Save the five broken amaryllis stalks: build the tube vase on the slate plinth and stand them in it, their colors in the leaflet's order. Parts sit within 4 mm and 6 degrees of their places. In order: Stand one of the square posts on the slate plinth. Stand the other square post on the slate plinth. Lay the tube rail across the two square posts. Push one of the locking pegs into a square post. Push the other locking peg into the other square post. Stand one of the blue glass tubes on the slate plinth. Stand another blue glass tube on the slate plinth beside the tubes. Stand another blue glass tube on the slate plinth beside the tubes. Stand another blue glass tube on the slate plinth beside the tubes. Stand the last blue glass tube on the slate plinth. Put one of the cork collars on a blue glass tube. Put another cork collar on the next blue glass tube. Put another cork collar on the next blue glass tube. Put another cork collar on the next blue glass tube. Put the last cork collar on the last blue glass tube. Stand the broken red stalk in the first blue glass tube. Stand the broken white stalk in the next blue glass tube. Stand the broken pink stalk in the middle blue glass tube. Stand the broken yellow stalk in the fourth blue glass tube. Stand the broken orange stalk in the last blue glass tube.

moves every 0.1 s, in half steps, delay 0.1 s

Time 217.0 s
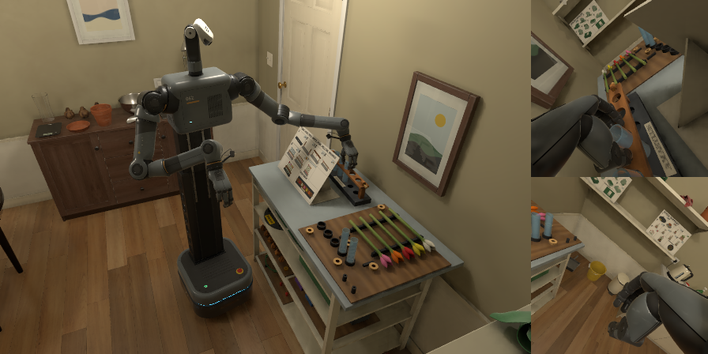C534 R458720534500600500541500409025t517526623i525567625m506568625r487540567e365706570 L612762669501600499453501588039t516481623i526425625m506425625r487460564e519693686

L500490500r500500502
L498472500
L498460500
L498462500
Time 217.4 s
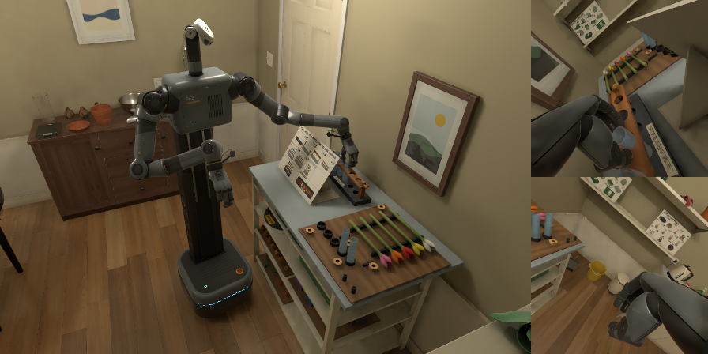C534 R458720534500600500541500409025t517526623i525567625m506568625r487540567e365706570 L613758669501600499453501588039t516481623i526426625m506425625r487460567e518694688

L500472500
L500488500
hold
hold
